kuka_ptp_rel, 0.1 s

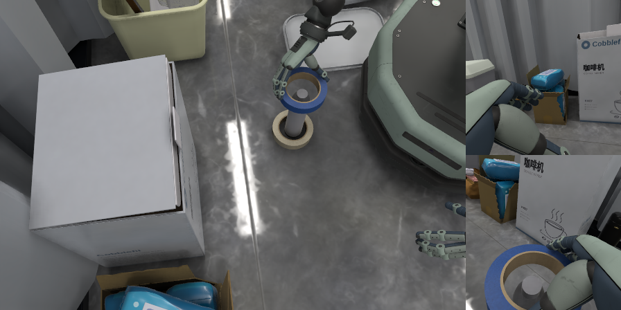R joints 30 91 72 128 -43 23 -70, 312 -314 222, 31 51 -80, 86 -50 1, 81, tips 15 -23 97, 18 95 101, 3 94 103, -10 93 101. L joints 109 32 13 119 -48 22 -44, 461 56 346, 5 -75 -66, -95 17 -26, 81, tips 13 10 103, 18 -89 104, 3 -89 105, -11 -90 102. Torso joints 170. Camera 814 -106 1086, -29 -25 -92, -62 78 -1

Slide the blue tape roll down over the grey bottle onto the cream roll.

R: PTP_REL {A1 -0.52, A2 -2.46, A3 -0.86, A4 -2.70, A5 -1.85, A6 -0.53, A7 0.13}
